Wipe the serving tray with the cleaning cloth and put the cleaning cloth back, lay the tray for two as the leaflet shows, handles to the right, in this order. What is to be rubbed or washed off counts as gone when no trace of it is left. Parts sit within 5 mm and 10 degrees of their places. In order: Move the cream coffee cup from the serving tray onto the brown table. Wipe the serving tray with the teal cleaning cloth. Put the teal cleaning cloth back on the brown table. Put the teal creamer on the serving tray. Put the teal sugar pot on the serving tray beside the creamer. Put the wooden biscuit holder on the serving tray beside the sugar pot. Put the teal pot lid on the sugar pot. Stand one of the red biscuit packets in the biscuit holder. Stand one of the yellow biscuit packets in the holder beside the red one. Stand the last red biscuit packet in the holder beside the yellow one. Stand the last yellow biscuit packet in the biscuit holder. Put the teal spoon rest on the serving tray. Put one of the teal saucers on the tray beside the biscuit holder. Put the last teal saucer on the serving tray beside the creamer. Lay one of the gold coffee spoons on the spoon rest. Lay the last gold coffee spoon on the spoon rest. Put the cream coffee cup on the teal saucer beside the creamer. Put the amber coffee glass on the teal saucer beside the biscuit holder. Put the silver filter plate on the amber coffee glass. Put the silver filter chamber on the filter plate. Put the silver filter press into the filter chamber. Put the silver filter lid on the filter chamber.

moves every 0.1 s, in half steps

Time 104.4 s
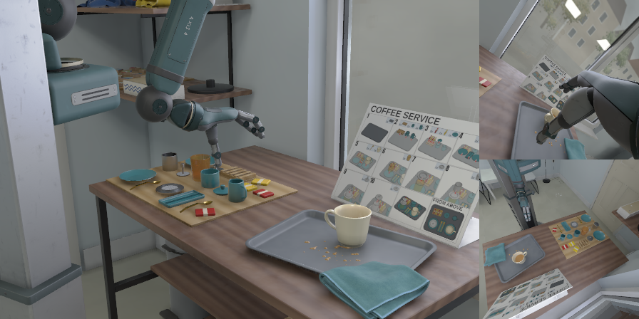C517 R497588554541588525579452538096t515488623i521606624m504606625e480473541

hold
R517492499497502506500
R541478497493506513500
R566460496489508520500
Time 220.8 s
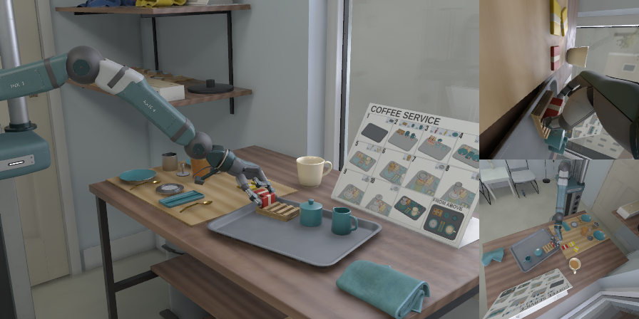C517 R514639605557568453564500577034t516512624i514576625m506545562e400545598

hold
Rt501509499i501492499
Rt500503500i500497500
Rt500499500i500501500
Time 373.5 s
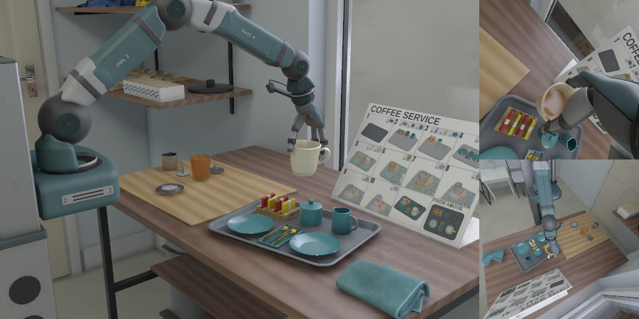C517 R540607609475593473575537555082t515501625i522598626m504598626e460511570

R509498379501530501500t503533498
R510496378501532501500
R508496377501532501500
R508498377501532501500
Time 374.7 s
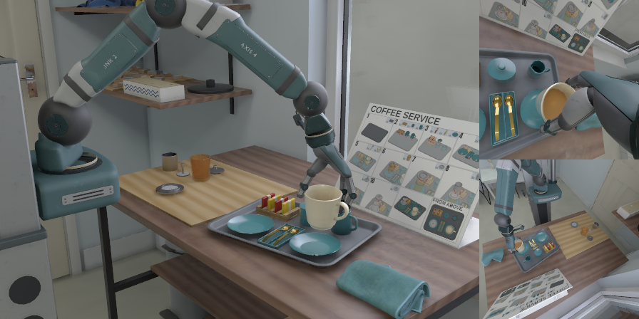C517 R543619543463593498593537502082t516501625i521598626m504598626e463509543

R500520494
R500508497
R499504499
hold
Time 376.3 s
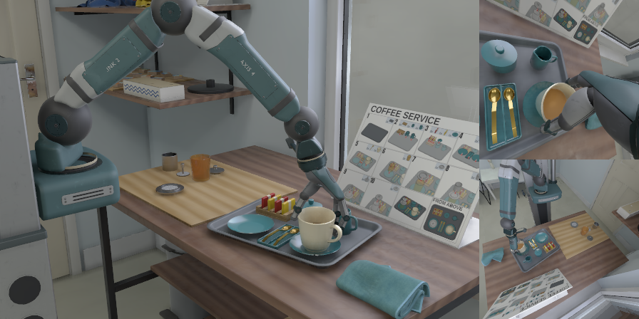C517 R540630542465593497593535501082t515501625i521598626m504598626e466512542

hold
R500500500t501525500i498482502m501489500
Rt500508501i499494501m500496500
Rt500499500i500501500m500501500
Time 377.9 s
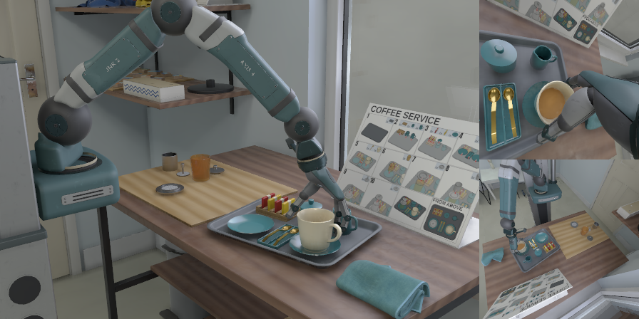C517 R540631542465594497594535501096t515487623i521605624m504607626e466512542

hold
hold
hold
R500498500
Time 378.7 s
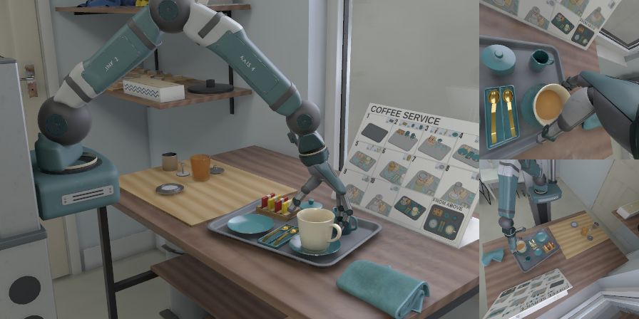C517 R541627542465594497594535501096t515487623i521605624m504607626e464510542

R498442531500494497500i500485502m500488500
R471454560500488494500t500510502i500486501
R450472582501484493500t500506501i500496500m500489500
R441490595501482493500t500504500i500498500m500496500
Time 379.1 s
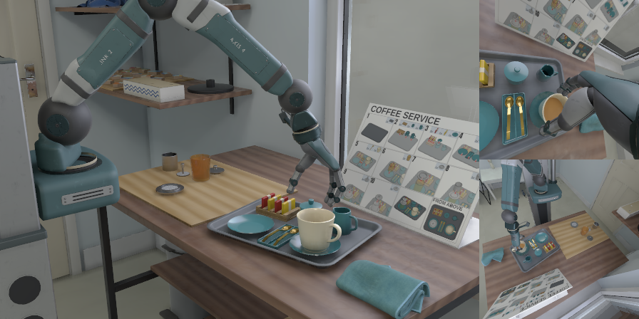C517 R537616552468595495594532508079t515499625i521591626m504594626e457503547

R438500601501480493500i500499500m500496500
R437500603501478493500t500502500
R436500604501478493500
R436500604503476494500t500509500i500495500m500496499
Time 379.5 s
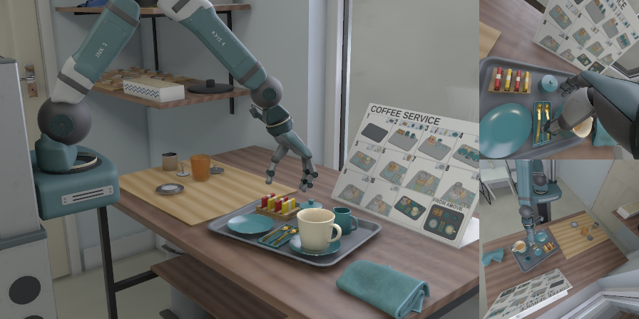C517 R524616573475596492594526523074t516502625i521590626m504591626e448497555

R436500604503476494500t500502500i500499500m500499500
R436500604504476493500t500508500i500495500m500497500
R436500604504476493500t500497499i500503499m500502500
R434500606504474493500i500503500
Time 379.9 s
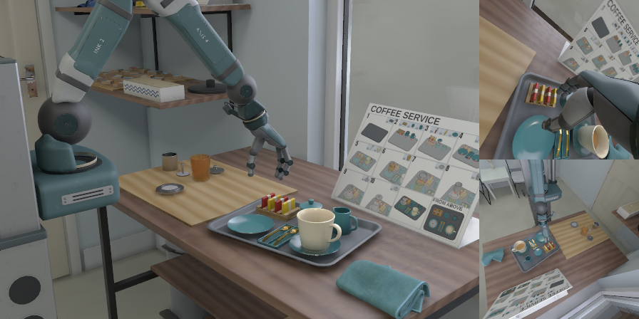C517 R512616593482598490589521540064t516508625i521586626m504588625e441494561

R434500606504474496500
R434500606504474496500t500498500
R434500606505474494500
R434500606505474494500
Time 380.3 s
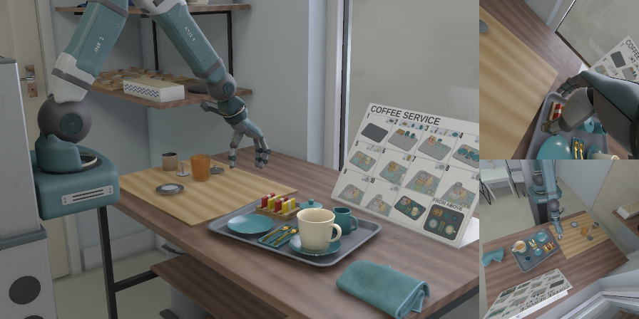C517 R499616614488599489581516557072t515504624i521590626m504590625e436493568

R433500607507474496500
R433500607507474496500
R433500604507474496500
R433500604508476494500
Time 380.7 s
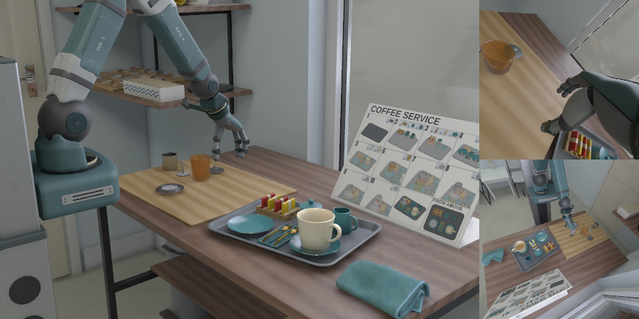C517 R488616632493599491571511570072t515504624i521590626m504590625e432494575

R433500604508476497500
R433500604508476497500
R433502604508478497500
R436502601508478497500
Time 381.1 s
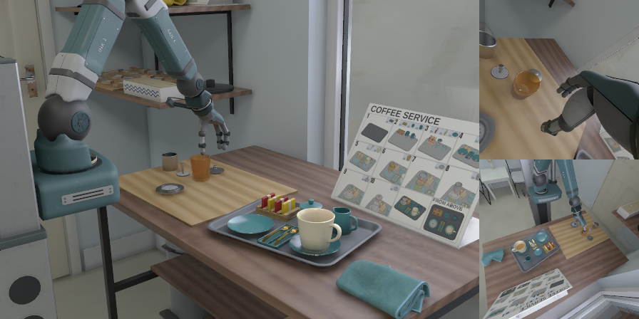C517 R474616655498600496556505583072t515504624i521590626m504590625e428496583

R441514590508482497500
R450524574507486498500
R469524545504492498500
R487516520
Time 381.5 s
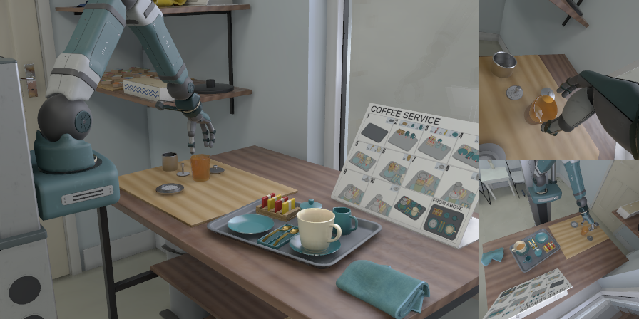C517 R465620670500600499547501588072t515504624i521590626m504590625e427501592

R495510506
hold
R499502501500500500500
hold
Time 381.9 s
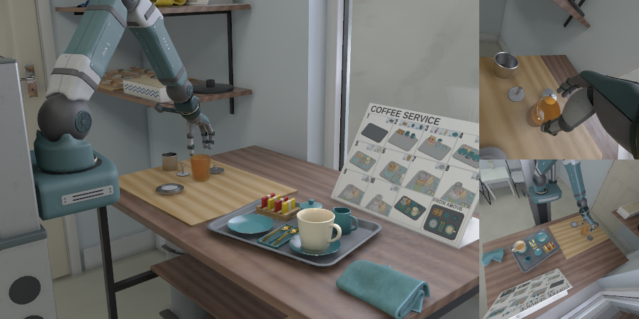C517 R464621671500600500547500588072t515504624i521590626m504590625e427502593

hold
hold
R499526499
R498548496
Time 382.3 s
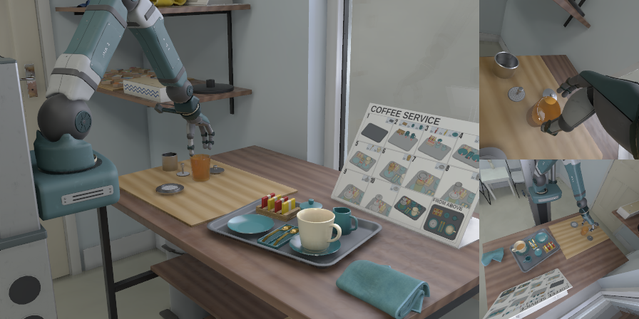C517 R464623671500600500547500588072t515504624i521590626m504590625e427503594

R500552497
R500538500
R500520500
hold
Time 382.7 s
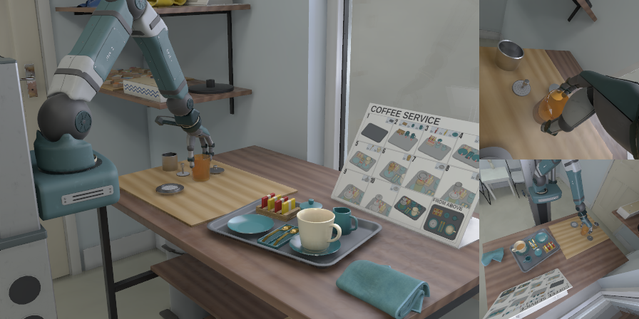C517 R464631670500600500547500588072t515504624i521590626m504590625e430507598

hold
Rt500506500i500496500m500495500
hold
Rt500506500m500495500
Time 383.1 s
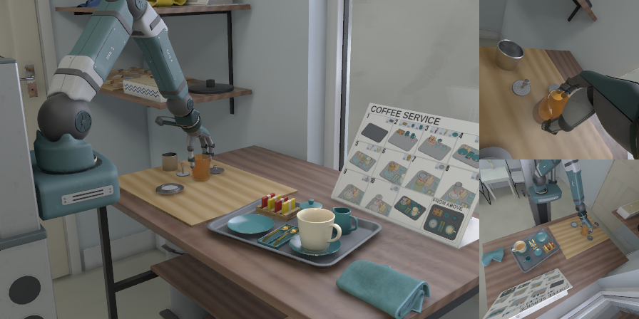C517 R464631670500600500547500588065t515507624i521588626m504587625e430507598

Rt500505500i500496500m500495500
Rt500505500i500496500m500495500
Rt499500500i500496500m499500500
Ri500501500m499500500
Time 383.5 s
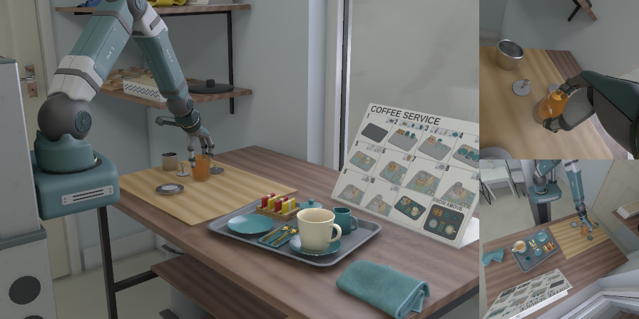C517 R464631670500600500547500588059t516510624i521584626m504584625e430507598

Rt500508500i500497500m500497500
Rt501516499i499492499m501494499
Rt501521498i499487499m501492499
hold
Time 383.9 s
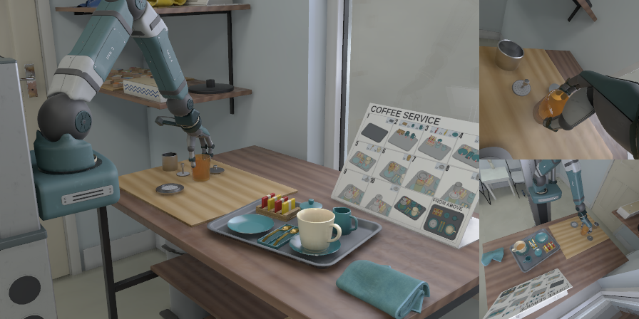C517 R464631670500600500547500588057t515512625i521583625m504584625e430507598

Rt501520497i500487499m500491499
hold
hold
R505476486500502500500
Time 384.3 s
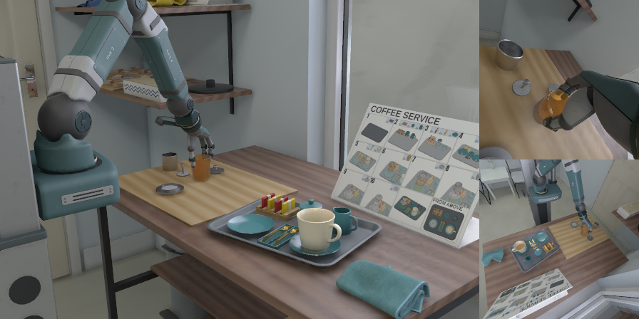C517 R464631670500600500547500588056t516512624i522583625m504583625e430507598

R513454468500506500500
R525450438500512500500
R534464417500516500500
R541480404500518500500
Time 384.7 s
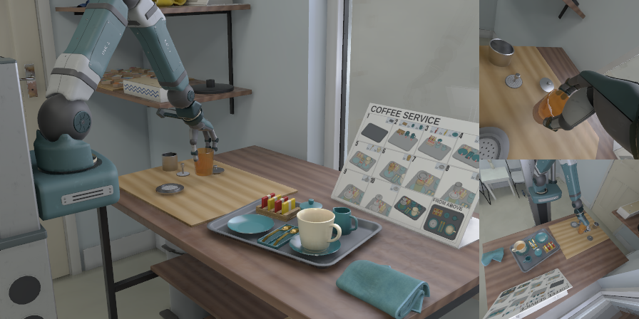C517 R467624662500600500552500585056t516512624i522583626m504583625e429499588

R543490398500520500500
R546496395500522500500
R546498395500522500500
R546500395497524500500
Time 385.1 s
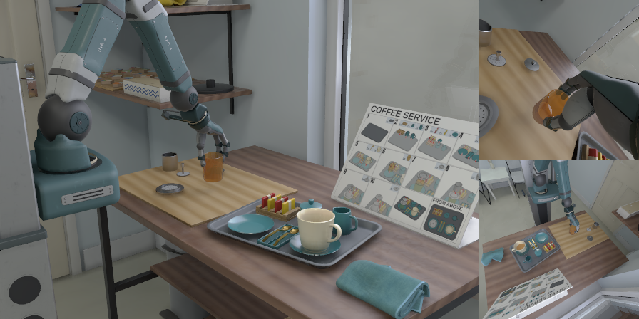C517 R476622639500600501566499576056t516512624i522583625m504583625e430494578

R547500394497524500500
R547500394499526499500
R546500392500528500500
R546500392500528500500
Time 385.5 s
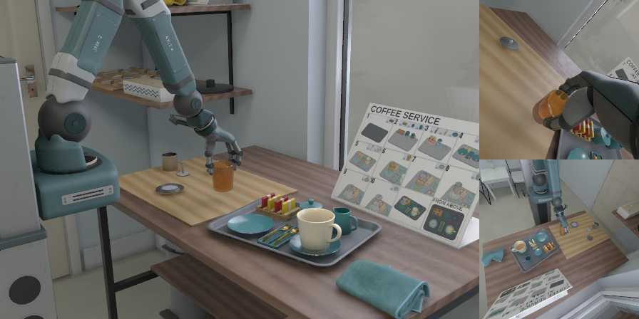C517 R485622618500600501578499562056t516512624i522583625m504583625e432492570

R546500392497528500500
R549500392497530500500
R547500391499530499500
R547502391499530499500
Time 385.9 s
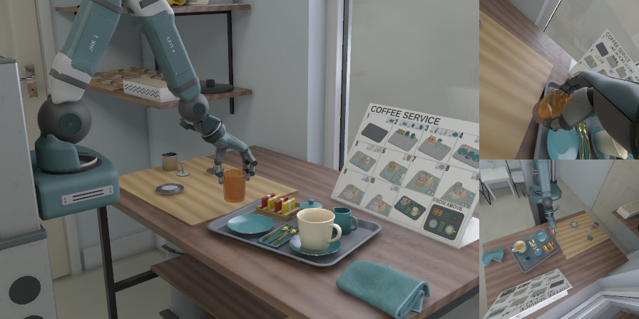C517 R493622597500600501590500545056t516512624i522583625m504583625e434491562

R546504392499530499500
R542510400497528500500
R535514415497524500500
R522514444499514499500
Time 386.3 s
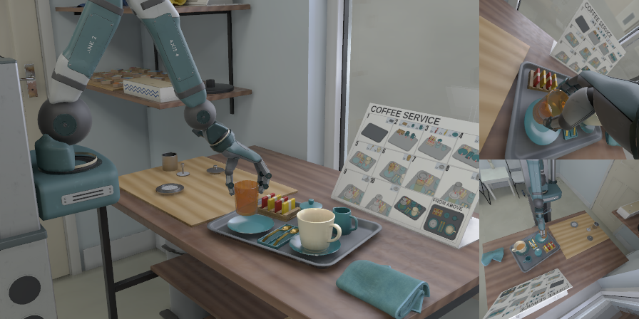C517 R501624578500600501596500527056t516512624i522583625m504583625e438491556

R512510470499506499500
R505506486
R504504493500502500500
hold
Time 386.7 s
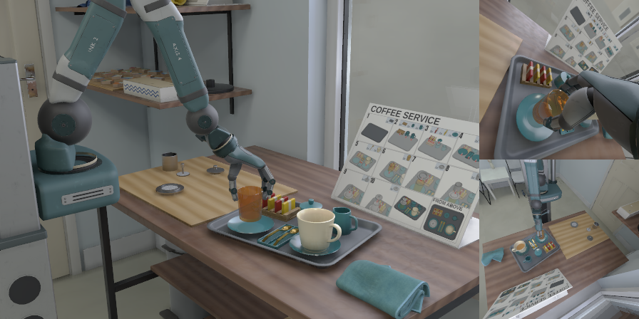C517 R503625574500600500597500523056t516512624i522583625m504583625e440492555

R501502499
R500500500
hold
hold
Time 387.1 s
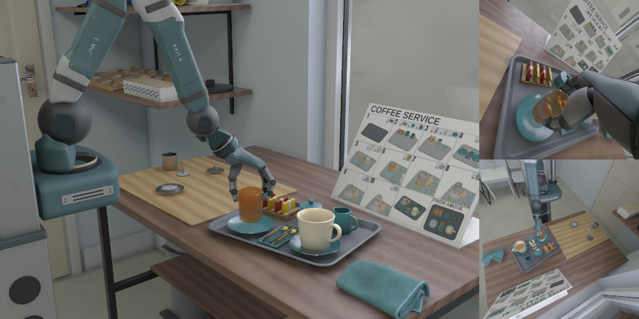C517 R503626574500600500597500523056t516512624i522583625m504583625e440493555

R500514500497496500500
R500528500496494499500
R500530500
R499522501t500520497i499487499m501491498
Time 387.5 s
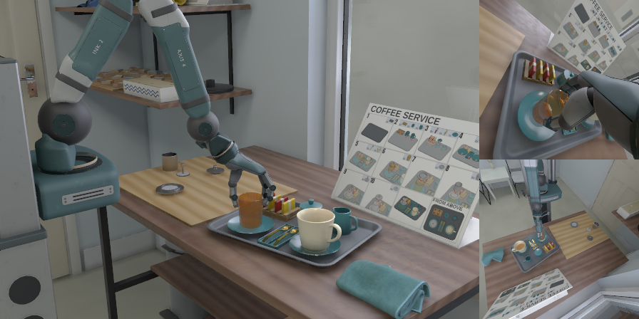C517 R503630574501600498597500526056t516512624i522583625m504583625e445495556

R497512500
R500504500
hold
hold
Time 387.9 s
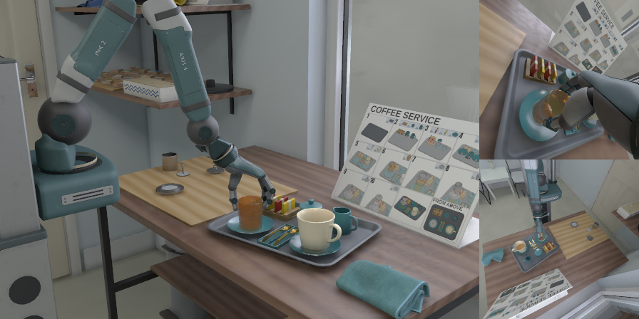C517 R503632574501600499597500526056t515512624i521582626m504583625e446496557

Rt500510499i499494499m500496499
Rt500501500i500500501m500499500
Rt500498500i500502500m500502500
Rt500496500i500504500m500504500
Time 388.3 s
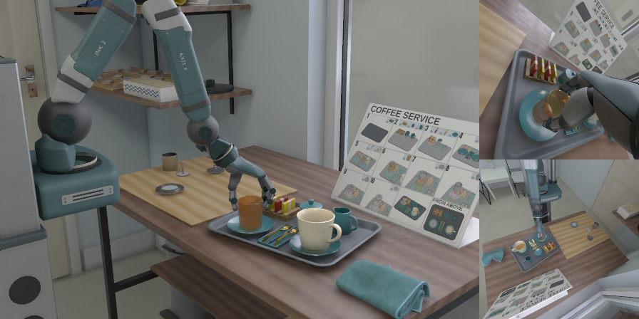C517 R503631574501600499597500526059t515510624i521584626m504584625e446496557

Rt500491500i500509500m500509500
R500502500t500491500i500509500
Rt500494500i500504500m500504500
R500500500t500498500
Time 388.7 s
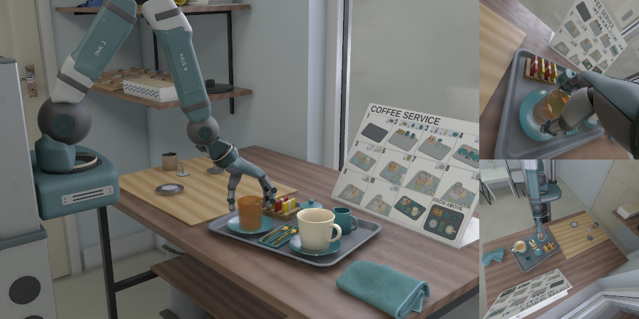C517 R503632574501600499597500526076t515501624i521593626m504592625e447496557

R500494500
R500486500t500501500
R500476500
R500468500
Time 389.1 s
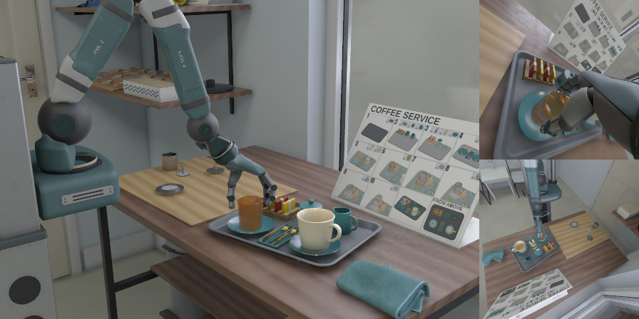C517 R503630574501600499597500526076t515501624i521592626m504592625e444495556

R500464500
R500462500
R500470500
R500484500
